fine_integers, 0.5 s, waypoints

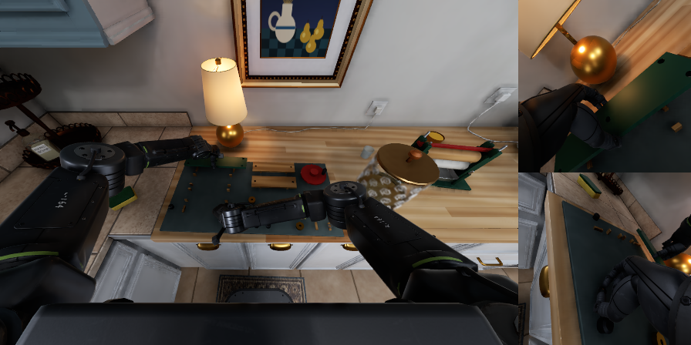R 393 144 13, 1 1 -100, 73 68 1, 4, tips 15 26 91, 15 49 92, 5 37 57, -8 34 52, -17 33 47. L 670 203 60, 0 0 -100, -100 5 0, 55, tips 12 -5 105, 20 -72 105, 6 -72 106, -9 -36 47, -18 -35 43. Base. Head 0 52. Camera 131 2 663, 61 0 -79, 0 -100 0
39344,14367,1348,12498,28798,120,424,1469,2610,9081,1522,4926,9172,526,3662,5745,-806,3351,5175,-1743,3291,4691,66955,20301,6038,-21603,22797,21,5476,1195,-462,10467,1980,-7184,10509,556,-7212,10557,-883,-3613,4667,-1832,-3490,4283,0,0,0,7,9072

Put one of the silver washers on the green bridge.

39381,13815,2505,12492,28804,127,0,1530,2973,8947,1613,4682,9036,529,3662,5740,-806,3451,5075,-1743,3391,4591,66861,19449,7012,-21717,22718,22,3977,1340,-2671,10265,1900,-5913,10409,510,-6120,10397,-902,-3635,4635,-1796,-3488,4282,0,25,-1,5,9072
